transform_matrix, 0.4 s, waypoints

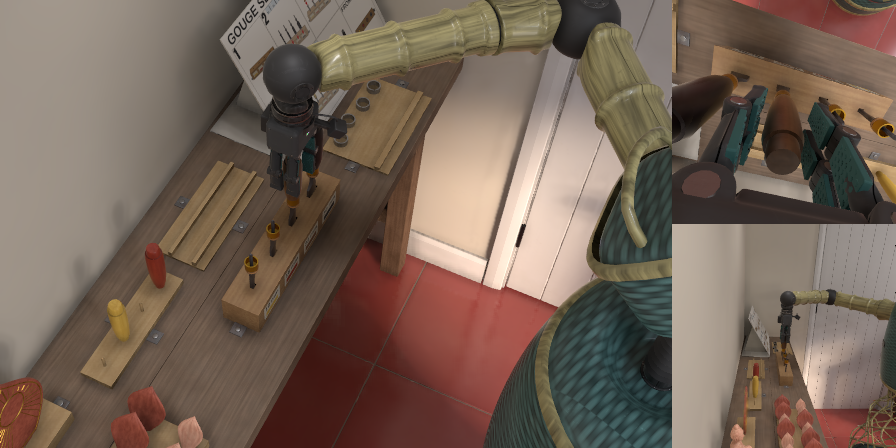R 720 -46 199, 0 0 -100, -37 93 0, 44. Base. Camera -61 630 1497, 41 -41 -81, -68 -74 3
matrix: -0.929 -0.371 -0.002 0.720 -0.371 0.929 0.002 -0.046 0.002 0.002 -1.000 0.199; gripper: 0.044
base: 0.000 0.000 0.000

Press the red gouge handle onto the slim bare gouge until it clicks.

matrix: -0.929 -0.371 -0.003 0.724 -0.371 0.929 0.002 -0.035 0.002 0.003 -1.000 0.259
